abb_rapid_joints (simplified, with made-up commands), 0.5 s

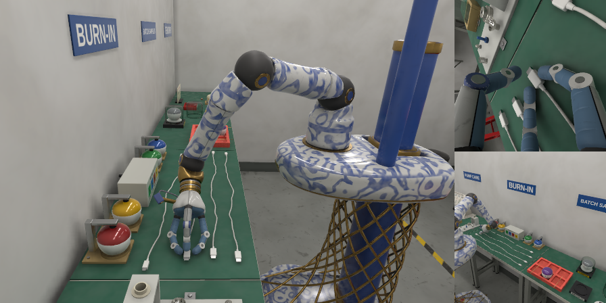R joints -34 71 -25 96 -73 -73 -155, 497 316 20, -1 82 -57, 0 -57 -82, 27, tips 0 -22 147, 19 10 146, -19 10 146. Torso joints 580. Base. Camera 441 946 535, -5 -93 -37, -100 4 4
MoveAbsJ [-34.1,70.8,-25.5,96.4,-73.3,-72.9,-155.2], v10, fine, tool0;
g_MoveTo 26.9;
Set_thumb [0.0,-22.0,147.0];
Set_index [18.6,9.8,146.2];
Set_middle [-18.9,9.9,146.4];
Set_torso [580.4];
Set_base [0.0,0.0,0.0];

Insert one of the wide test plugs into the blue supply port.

MoveAbsJ [-34.0,71.4,-25.2,96.0,-73.1,-72.8,-155.4], v10, fine, tool0;
g_MoveTo 12.8;
Set_thumb [0.0,-15.6,147.0];
Set_index [13.0,7.4,146.8];
Set_middle [-12.9,7.5,147.0];
Set_base [0.0,0.2,0.0];
